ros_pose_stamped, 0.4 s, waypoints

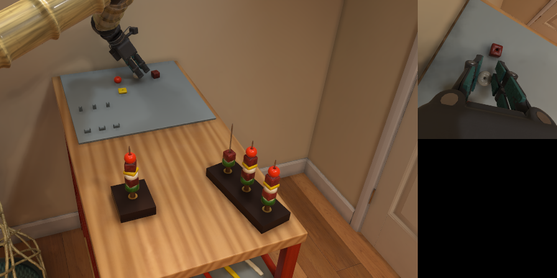R 722 353 53, 51 7 -86, 15 -99 0, 29. Base. Camera 305 -1060 803, 37 72 -59, 91 -42 5
pose: {position: {x: 0.7224, y: 0.3527, z: 0.0533}, orientation: {x: -0.961, y: -0.072, z: -0.267, w: 0.018}}
gripper: {position: 0.0290}
base: {forward: 0.0000, left: 0.0000, turn_left: 0.000}

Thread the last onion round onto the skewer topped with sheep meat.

pose: {position: {x: 0.7297, y: 0.2779, z: 0.1024}, orientation: {x: -0.961, y: -0.072, z: -0.265, w: 0.019}}
gripper: {position: 0.0254}
